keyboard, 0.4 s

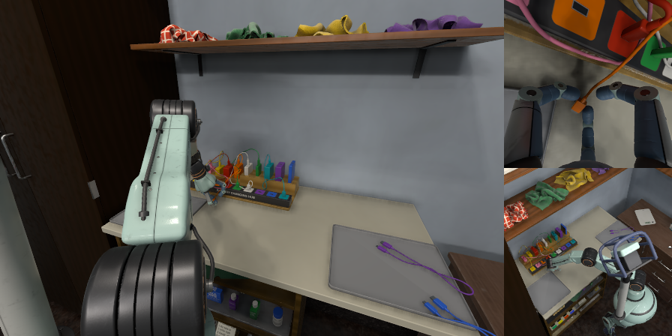R -158 533 878, 37 90 22, 81 -20 -55, 27, tips 0 -21 132, 19 11 133, -19 11 133. Base. Camera 551, 0 40 92, 100 0 0

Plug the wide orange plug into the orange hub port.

> a1 f2 s1
